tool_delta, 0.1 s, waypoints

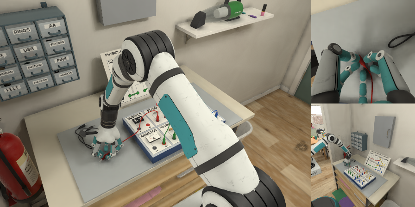R -206 792 619, -15 96 -25, 49 29 82, 36, tips 0 -26 132, 15 -5 141, 15 21 133, -15 21 133, -16 -5 141. Base. Camera 811, 1 63 77, 100 -1 0

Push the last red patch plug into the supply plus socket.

R500501502500501501499t500500499i495502498m500500500r500500500l506502498 B500500500
